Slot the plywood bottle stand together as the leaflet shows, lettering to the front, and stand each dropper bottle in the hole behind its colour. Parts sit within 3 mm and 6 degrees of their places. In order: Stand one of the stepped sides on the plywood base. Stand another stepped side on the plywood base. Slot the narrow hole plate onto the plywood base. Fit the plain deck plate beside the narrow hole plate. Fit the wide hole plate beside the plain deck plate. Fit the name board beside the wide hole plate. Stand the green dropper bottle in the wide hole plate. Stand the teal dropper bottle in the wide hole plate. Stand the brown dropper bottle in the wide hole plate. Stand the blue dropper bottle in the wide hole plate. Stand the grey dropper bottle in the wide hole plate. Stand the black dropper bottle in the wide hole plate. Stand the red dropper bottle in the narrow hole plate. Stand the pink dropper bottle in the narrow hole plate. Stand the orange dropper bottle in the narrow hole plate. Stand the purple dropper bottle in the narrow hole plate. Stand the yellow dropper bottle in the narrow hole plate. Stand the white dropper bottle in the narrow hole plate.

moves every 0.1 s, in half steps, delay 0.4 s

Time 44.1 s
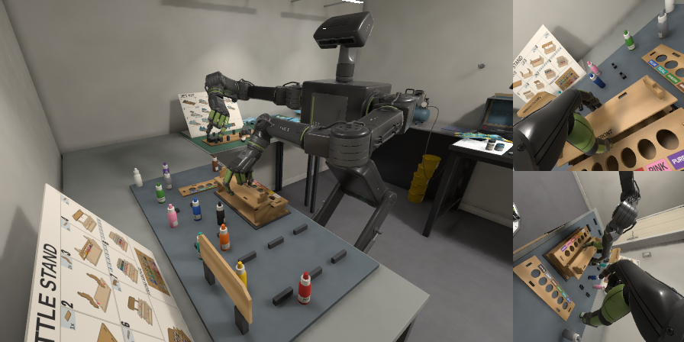C525 R459563480461587469560498420052t515502625i515592626m506544574r490540566l479539560e484537581 L485599432501600497581501558062t515492624i524416625m506415625r490458556l478459551e554546388

hold
R499510494504508491500 Lt501482499i499510500m500509499r500499500
R496522491511516484500 L504496499t500494500i500503500m500503500
R494522489514520479500 Lt500501500i500499500m500499500r500501500
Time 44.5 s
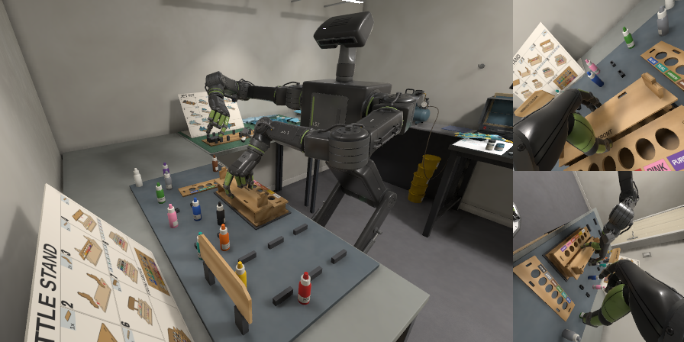C525 R459563480461587469560498420052t515502625i515592626m506544574r490540566l479539560e484537581 L485601432501600497581501558062t515492624i524416625m506415625r490458556l478459551e554548388

R494514491514522477500 Lt500503500i500497500m500497500r500501500
R496510493516524476500 Lt500505500i500495500m500495500
R497510495516524476500 L502494500t500508500i500491500m500491500r500500503l500501501
R497510495516526478500 L502480500t500506500i500493500m500493500r500501504l501502505e496482501
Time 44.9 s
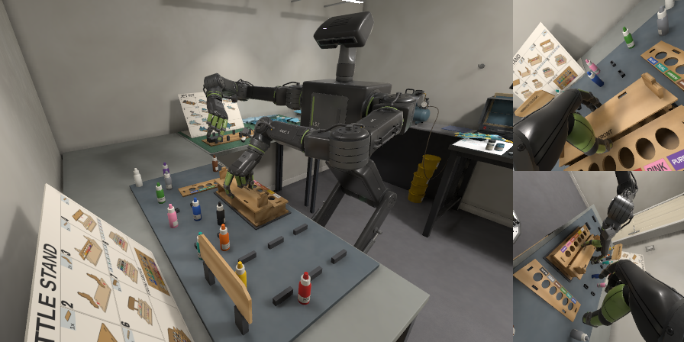C525 R458566479467591476553497416052t515502625i515592626m506544574r490540566l479539560e482537578 L486601432502600497581501558063t514493624i524415626m507415626r490457556l478458551e554548388

R497510495516526478500 L501466496t500493500i500506500m500507500r500501509l501502508
R498510492516526478500 L501458475t501488500i500511500m500512500
R496508493516528480500 L500456449t500488500i500511500m500512500
R496510493519528482500 L499462423t500489500i500511500m500512500
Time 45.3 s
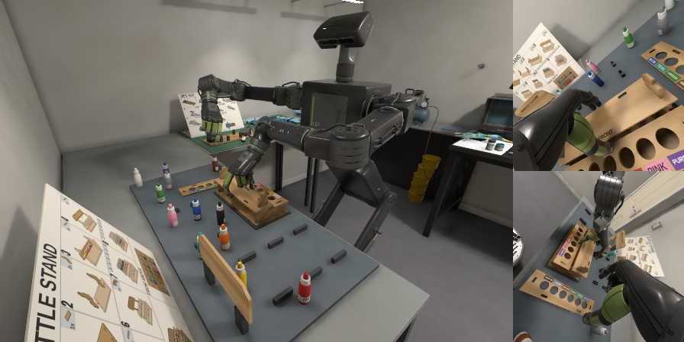C525 R457569478482598491537498407052t515502625i515592626m506544574r490540566l479539560e479537573 L486600432502600497581500558078t515500624i524407626m507407626r491458558l478459552e554548388

R496510493519528484500 L498468409t500490500i500512500m500512500
R497512495517528484500 L499474402t500490500i500512500m500513500
R497512495517528484500 L497476403t500490500i500506500m500506500e546488466
R497512495518530486500 L497476401502500502500t500492500i500506500m500505500
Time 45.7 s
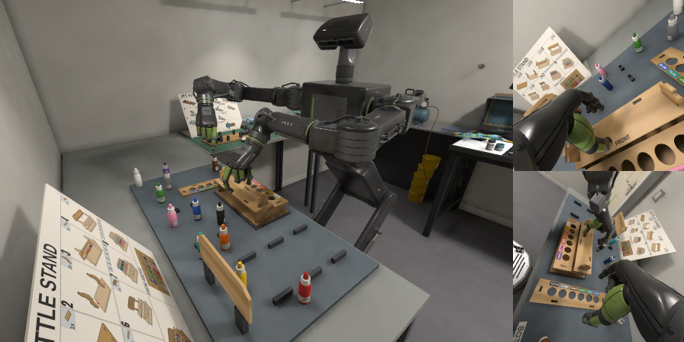C525 R457572478496600504520505402052t515502625i515592626m506544574r490540566l479539560e476537567 L485593427502600497581501558059t515490624i524417626m507417626r491459565l479461559e557542385

R497512495518530486500 L497476401t500496499i499505499m500504499
R497512495516530489500 L499478400t500497500i500503500m500502500
R497512496516530491500 L497476401t501493499i499504499m500504499l500500499
R497510496516532491500e493490477 L497476403t500499500i500499500m500499500l500501500e526488489
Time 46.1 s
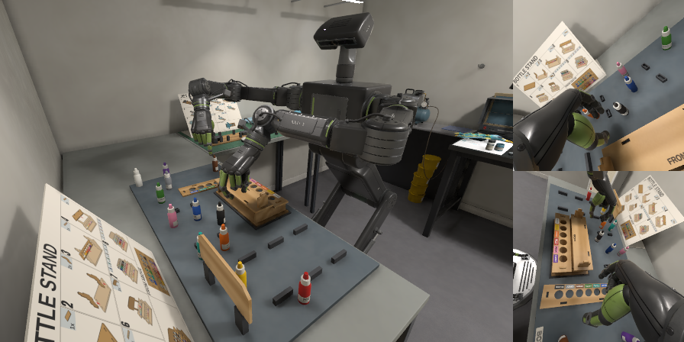C525 R456575477511598517500517401052t515502625i515592626m506544574r490540566l479539560e473536561 L484587406502600497581500558033t515478625i524430626m507431626r491459566l479461560e567540377

R497512496518532490500e493490473 L499476402500502502500i500499500l500501500
R497512496519532492500e493494473 L499476400l500500501
R497512496517532495500e496492478 L497476401
R495512497517532495500 L497480403
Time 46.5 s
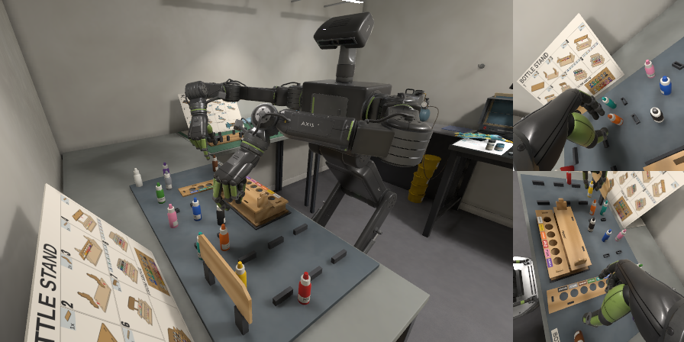C525 R455578476525594525480530407052t515502625i515592626m506544574r490540566l479539560e472535557 L483583385502600498581500558023t515472624i524434625m507435625r491459566l479461559e575539372

R497512496515534495500 L497482405502500500500
R497510496516534497500 L497486413
R498512498516534499500 L497498425
R498512498516532501500 L500512447498500502500
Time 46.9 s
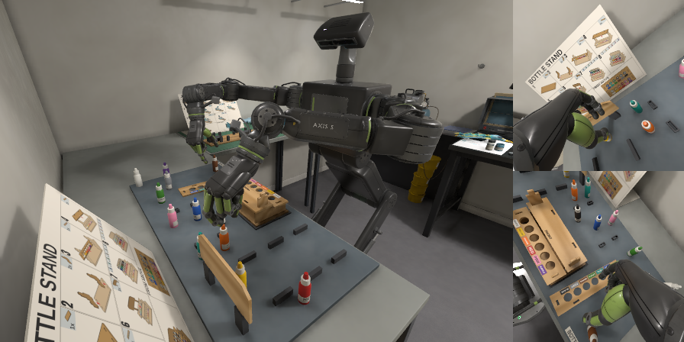C525 R454581475540587529459545421052t515502625i515592626m506544574r490540566l479539560e470533552 L481578360501600499582499557024t515473624i523434625m507434625r491459566l479461560e578536370

R498512498516532501500 L500520471
R498512498516534501500 L504516489
R498510498515534503500
R498512498515534505500 L502498502
